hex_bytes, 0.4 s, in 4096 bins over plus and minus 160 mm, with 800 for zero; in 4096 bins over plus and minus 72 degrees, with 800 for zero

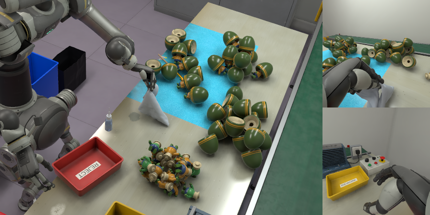R -215 1002 759, 57 82 10, 18 0 -98, 50, tips 13 8 104, 20 70 106, 5 71 105, -8 33 55, -18 33 50. L 73 1062 1267, 31 79 -53, -90 6 -42, 0, tips 10 -39 105, 20 -42 105, 4 -45 107, -8 -34 50, -18 -34 45. Camera 1959, 7 67 74, 99 -11 0

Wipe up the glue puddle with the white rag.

7FF8007FF80080080060A8008008008008008008008008008008008008008008007BF93476A7A9813878FFF7EB8678588147D281C80B7D38238017F27E47FC7F07E2
